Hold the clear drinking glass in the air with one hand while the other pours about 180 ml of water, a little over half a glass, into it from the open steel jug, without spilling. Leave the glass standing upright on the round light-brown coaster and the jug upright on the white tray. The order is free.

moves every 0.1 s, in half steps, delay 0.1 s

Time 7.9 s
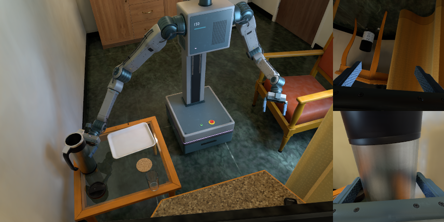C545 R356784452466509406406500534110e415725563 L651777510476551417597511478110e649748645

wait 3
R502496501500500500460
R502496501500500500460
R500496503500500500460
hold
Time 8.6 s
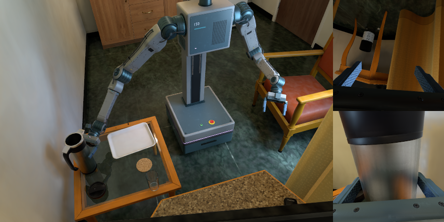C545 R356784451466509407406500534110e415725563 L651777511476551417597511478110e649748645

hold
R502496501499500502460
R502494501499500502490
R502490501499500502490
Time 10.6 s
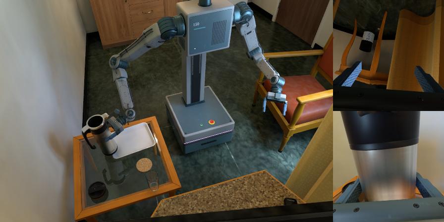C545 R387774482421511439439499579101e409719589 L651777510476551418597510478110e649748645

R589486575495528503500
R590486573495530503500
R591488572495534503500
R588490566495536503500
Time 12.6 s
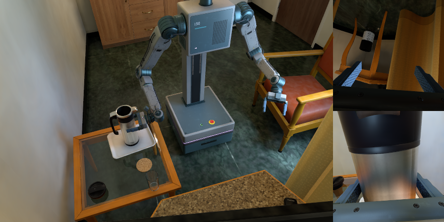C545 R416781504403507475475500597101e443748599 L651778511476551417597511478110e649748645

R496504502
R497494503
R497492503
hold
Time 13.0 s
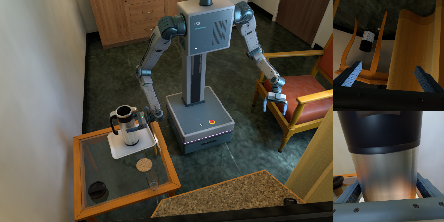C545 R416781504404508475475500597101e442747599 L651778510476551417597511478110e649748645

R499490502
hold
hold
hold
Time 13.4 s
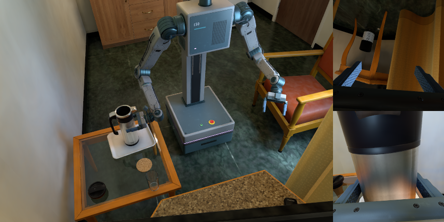C545 R416781504404509475475500597101e441747599 L651777510476551418597510478110e649748645

hold
hold
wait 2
R502490501500500500500
hold
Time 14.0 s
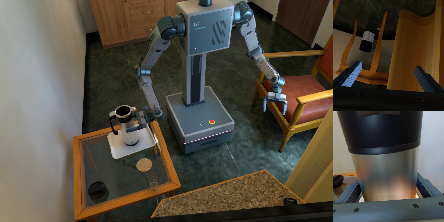C545 R416781504404510475475500597101e441747599 L651777510476551418597510478110e649748645

hold
hold
R503496503499500502510
hold
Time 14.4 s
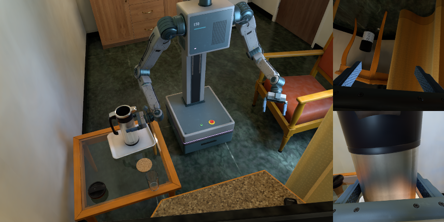C545 R416781504404510475475500597101e441747599 L651777510476551418597510478110e649748645

hold
R500498503
R500502503
R509500505
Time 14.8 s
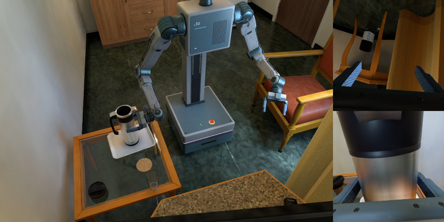C545 R416780504404509475475500597110e442747599 L651778511476551417597511478110e649748645

R522496508
R543492514
R562488517500500503500
R584486523
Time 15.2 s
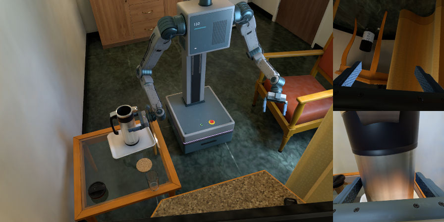C545 R422780506404509475475500597110e446749601 L651777511476551417597511478110e649748645

R594484526
R594484526
R584484523
R565488517
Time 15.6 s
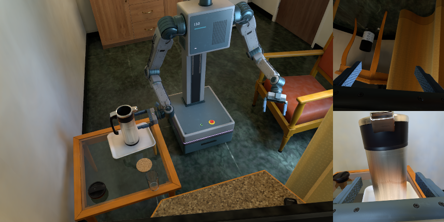C545 R437778510404508475475500597110e461754607 L651777511476551417597511478110e649748645

R543490511
R524494505
hold
hold
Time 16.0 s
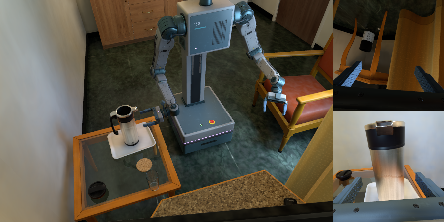C545 R443777511403508475475500597110e468755609 L651777511476551417597511478110e649748645

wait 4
R496500502
hold
hold
R499500502
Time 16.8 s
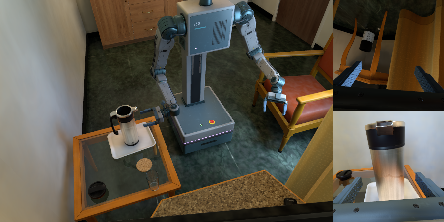C545 R442777511404508475475500597110e468755609 L651777511476551417597511478110e649748645

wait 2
R500498500498500499500
R501496496498498499500 L497498503502500504500
R505494491497496497500 L495498503503498508500
R507488482494492498500 L490500505510496516500
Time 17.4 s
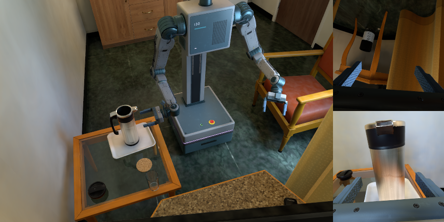C545 R443777511404509474474500597110e468755609 L651778511475551418597513479110e649748645

R512484474491488498500 L483500507513494525500
R515480465490484499500 L476502506518492531500
R518478458487482499500 L472502505518490537500
R520476453486480498500 L467504501521490540500
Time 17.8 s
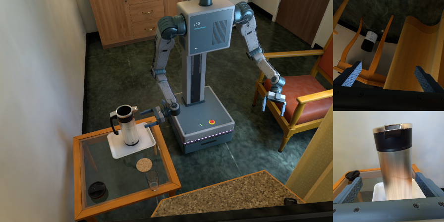C545 R445774506406508466467506594110e469755609 L647778512470554421594529484110e649748644

R521474449486478498500 L466506499521488543500
R522472450487478499500 L463506497521488543500
R522472450487478499500 L461508493521488543500
R522472450487478499500 L458510490521488543500
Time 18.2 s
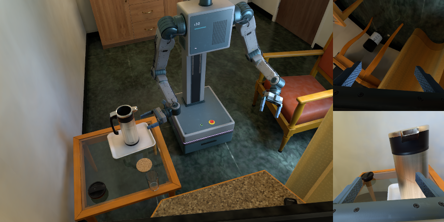C545 R449770497411506455456513589110e469756607 L642780511462555425585552496110e646751641

R522472450487476499500 L458510487521488543500
R522470450487476502500 L455510485521488543500
R522470450487476502500 L455512485521488543500
R522470450489478504500 L454512483523488544500
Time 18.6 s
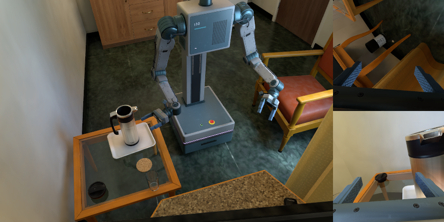C545 R452765489418502443445519581110e469756605 L635782509454553429570571509110e641754636

R523470449489478504500 L452512482524490542500
R525470450490476502500 L451514481524490542500
R525470450490476502500 L450514478524490542500
R524470452490476505500 L449514477524492542500
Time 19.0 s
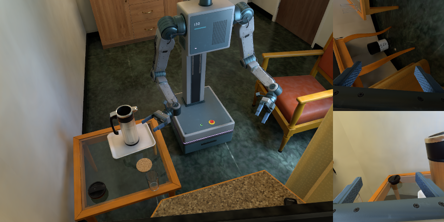C545 R457761480426497433434522572110e468757602 L627785505446551433550584523110e634757630

R524470452490476505500 L449514477525492541500
R524470452492476506500 L447512475525492541500
R524470452492476506500 L447514475527494539500
R524470452492476506500 L446514474527494539500
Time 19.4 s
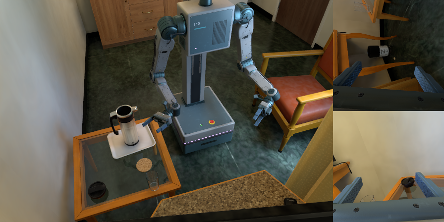C545 R460756472435491424425523562110e466757599 L618787501437546437528588537110e628759622

R525470450492476506500 L447514472528496541500
R526470451493476508500 L447514472530496539500
R526470451493476508500 L446512471530498539500
R525470453495476509500 L446512471531498538500
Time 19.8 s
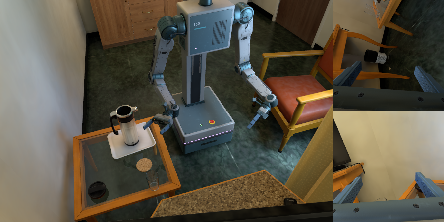C545 R465752464446486417416522550110e464757595 L610790496429541443507585552110e622761614

R525470453494476510500 L446512471531498538500
R526470451494476510500 L446512471532500536500
R526470451494476510500 L444512473534500537500
R526470451495478509500 L446510471534502537500
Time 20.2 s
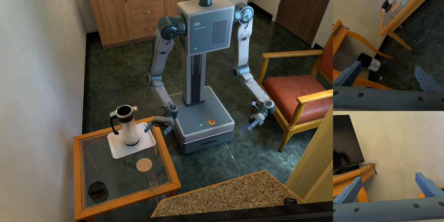C545 R469747456459480411409519537110e461757590 L601792491421534449490574567110e618761604

R526468451496478510500 L447512472535502536500
R528470453496478510500 L447510472535504533500
R529468451496476510500 L447510472536504532500
R529468451496476510500 L447508472536506532500
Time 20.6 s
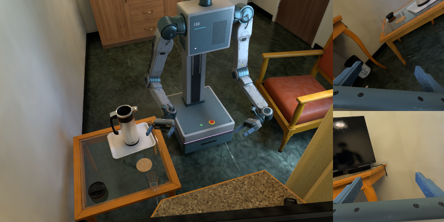C545 R474743448472476407404515525110e458756584 L592795486414527457478556580110e614760595

R528468450498476511500 L448508471536506532500
R529468448497476513500 L450508472537508530500
R529468448497476513500 L451508474539508529500
R530466447498478511500 L452506476540510527500
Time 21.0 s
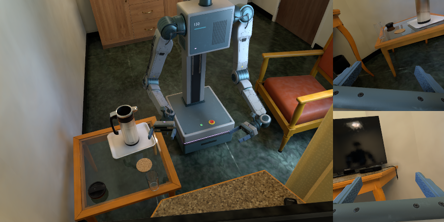C545 R478738439486473405401508512110e456755576 L584796482408520465473533590110e612757583

R530466447498478511500 L454504476540510527500
R531466450499480510500 L460504479537508524500
R528472456499482510500 L465502483533508520500
R522476466501486508500 L474500488525506514500
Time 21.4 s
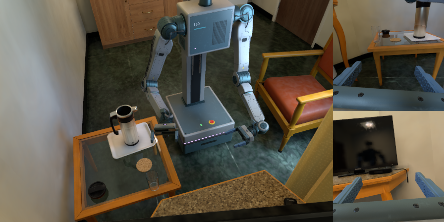C545 R483733430499472404400503501110e454754569 L577798478404513474475509596110e611753572

R515482476500490506500 L482498493518504510500
L490498496
R504492495
R503494500500498500500
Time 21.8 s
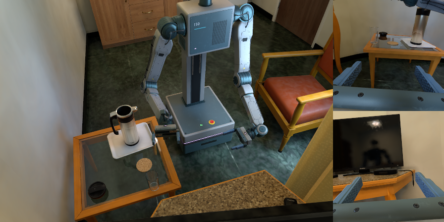C545 R485732427504472404400500496110e454753565 L574798477403510476476500597110e611751568

hold
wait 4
L500496503
R503494503
hold
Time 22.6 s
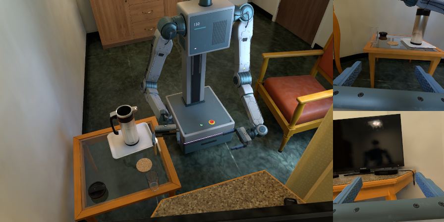C545 R485731427504472404400500496110e454753565 L574798477403511476476500597110e611751569

L502496501
hold
hold
R500494503 L502494501
R500482503e501486498 L502482501e502482494
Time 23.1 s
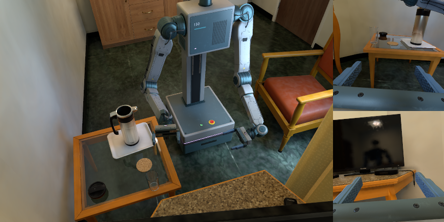C545 R485731427504472404400500496110e454753565 L574797477403510476476500597110e611751569

R500464503e501468498 L500466503e502464494
R500446503e501450498 L500446503e501448496
R500432503e498442496 L500432503e500444500
R502428501e498440496 L500428503e499442502
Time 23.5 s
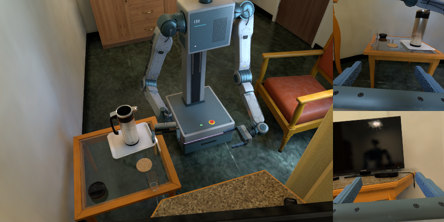C545 R485724427504472404400500496110e454747565 L574790477403510476476500597110e611744569

R502428501e498440496 L500428500e500442500
R502432501e500442497 L500434500e500440497
R502436501e501442498 L502438501e501440496
R500438503e501442498 L502440501e502440494
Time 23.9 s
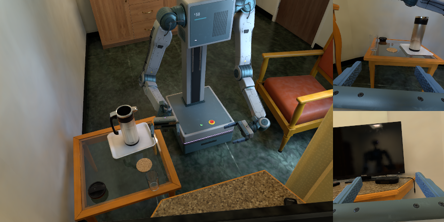C545 R485713427504472404400500496110e453737565 L574780477403511476476500597110e610735570

R500446503e503444500 L502448501e504438490
R500460503e506452502 L502460501e506444487
hold
hold
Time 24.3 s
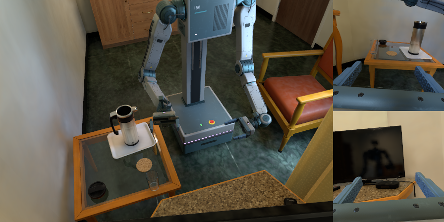C545 R485707427504472404400500496110e454729565 L574773476403510476476501597110e611726569

L500496503
hold
hold
hold
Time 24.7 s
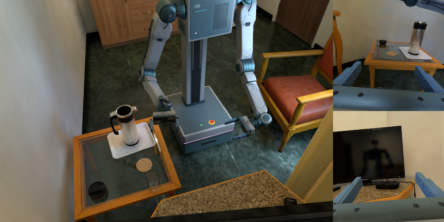C545 R485706427504472404400500496110e454728565 L574773477403511476476500597110e611726569

R503498500502498501500
R509506492503494503500
R517520483508486507500
R527542473514478512500
R532566464524472515500
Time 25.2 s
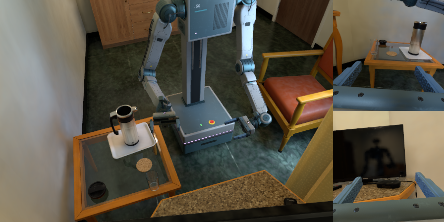C545 R487709425509475404400498491110e453728564 L574773477403510476476500597110e611726569

R534594458534466519500
R527620457545464521500
R513648461558466522500
R489670470570470524500
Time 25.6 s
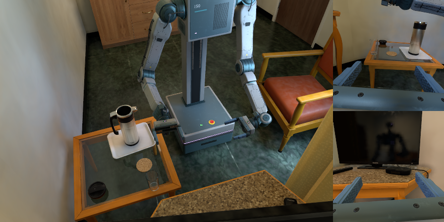C545 R492724418529495404404492472110e453726557 L574773477403511476476500597110e611726569

R462686483581480526500
R433688500588490527500
R412682519591500526500
R396664534587510525500
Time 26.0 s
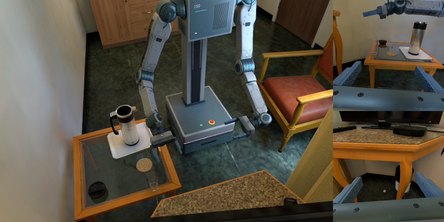C545 R486754415537540416410495458110e451723549 L574773477403511476476500597110e611726569

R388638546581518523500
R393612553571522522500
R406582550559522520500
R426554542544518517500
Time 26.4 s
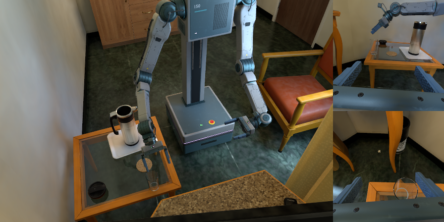C545 R469778422523577440406501465110e449720543 L574773477403511476476500597110e611726569

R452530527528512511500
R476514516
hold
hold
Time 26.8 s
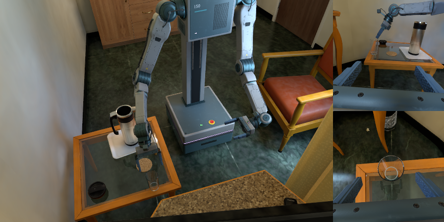C545 R461784426515586452404500471110e449719542 L574773477403510476476500597110e611726569

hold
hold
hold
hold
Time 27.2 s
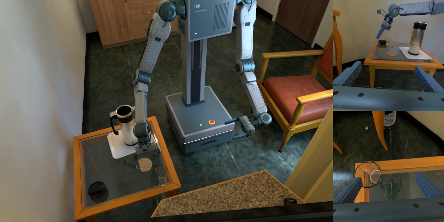C545 R460784426514587452404500471110e449719541 L574773477403510476476500597110e611726569

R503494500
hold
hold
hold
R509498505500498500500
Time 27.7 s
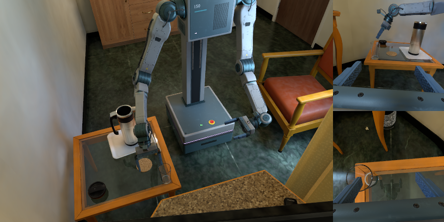C545 R461783426514587452404500471110e449719541 L574773477403510476476500597110e611726569

R521502510500496500500
R539510516500492500500
R555516522500488500500
R568526525500484500500
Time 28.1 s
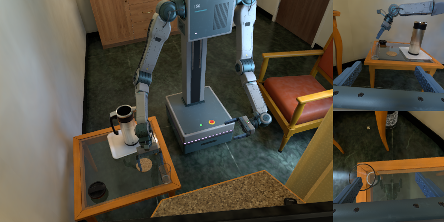C545 R464785427516587452405500469110e451720543 L574773477403511476476500597110e611726569

R574532522500484500500
R570542514500486500500
R558548500500488500500
R542552489
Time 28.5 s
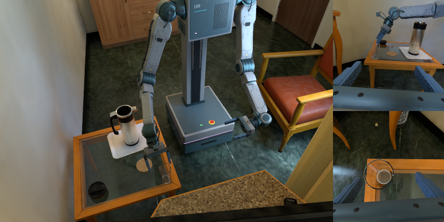C545 R476791430520587454408500461110e458724543 L574773477403511476476500597110e611726569

R529552482
R517544480
R512534484
R506522487
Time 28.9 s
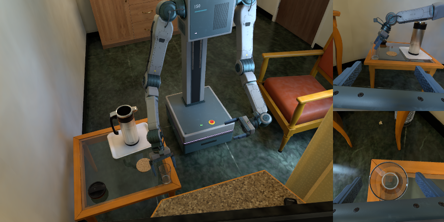C545 R480799427521587455409500458110e465724538 L574773477403511476476500597110e611726569

R505512491
R503506497
hold
hold
